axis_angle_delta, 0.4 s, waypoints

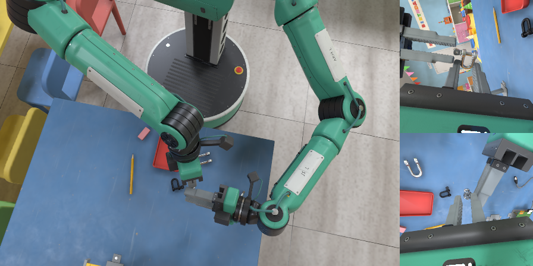R 626 229 982, 34 22 -92, 75 53 40, 16. L 663 241 960, 9 -98 -18, 37 21 -91, 23. Camera 701 275 1727, -25 -9 -96, -36 93 1

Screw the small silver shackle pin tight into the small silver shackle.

right position: 0.1 0.0 -0.2; rotation: -0.34 -0.22 0.91 45.2; gripper: 0.0
left position: 0.0 0.0 0.0; rotation: 0.63 -0.78 0.01 0.2; gripper: 0.0
